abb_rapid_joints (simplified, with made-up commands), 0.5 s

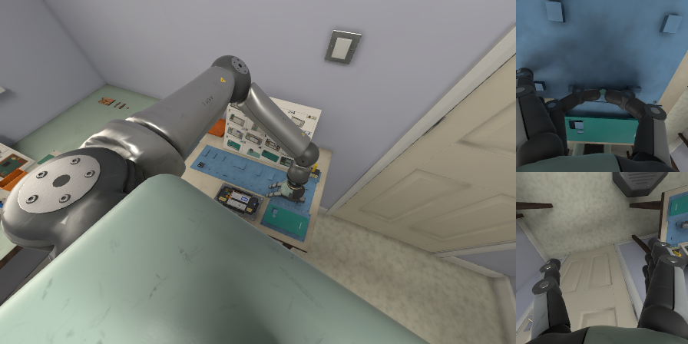R joints -2 132 14 120 -74 41 43, 396 -399 1214, 0 0 -100, 0 100 0, 126, tips 0 -75 145, 23 74 147, 0 74 147, -23 74 147. L joints 87 17 -126 101 -53 -9 -88, 438 86 790, 0 0 -100, 18 -98 0, 5, tips 0 13 129, 23 -97 134, 0 -10 131, -23 -96 135. Torso joints 791. Base. Head 33 58. Camera 112 36 1503, 44 29 -85, 55 -84 0
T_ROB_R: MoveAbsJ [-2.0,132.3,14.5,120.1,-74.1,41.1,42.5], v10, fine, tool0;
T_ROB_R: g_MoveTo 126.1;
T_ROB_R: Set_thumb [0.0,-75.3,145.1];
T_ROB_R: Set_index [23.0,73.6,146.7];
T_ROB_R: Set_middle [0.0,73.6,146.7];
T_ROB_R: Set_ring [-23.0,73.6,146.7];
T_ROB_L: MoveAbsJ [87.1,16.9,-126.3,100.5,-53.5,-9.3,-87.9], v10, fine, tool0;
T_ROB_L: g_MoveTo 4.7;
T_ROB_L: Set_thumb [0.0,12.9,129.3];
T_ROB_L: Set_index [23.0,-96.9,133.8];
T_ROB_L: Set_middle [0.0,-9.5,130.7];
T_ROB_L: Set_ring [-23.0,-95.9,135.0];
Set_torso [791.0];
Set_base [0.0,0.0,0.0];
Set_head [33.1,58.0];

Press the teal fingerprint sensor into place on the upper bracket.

T_ROB_L: MoveAbsJ [88.0,17.3,-125.9,101.5,-54.1,-9.0,-87.4], v20, fine, tool0;
T_ROB_L: g_MoveTo 0.0;
T_ROB_L: Set_thumb [0.0,8.9,127.2];
T_ROB_L: Set_index [23.0,-89.4,139.3];
T_ROB_L: Set_middle [0.0,-4.2,127.7];
T_ROB_L: Set_ring [-23.0,-92.2,138.0];
Set_base [-0.1,0.0,0.0];
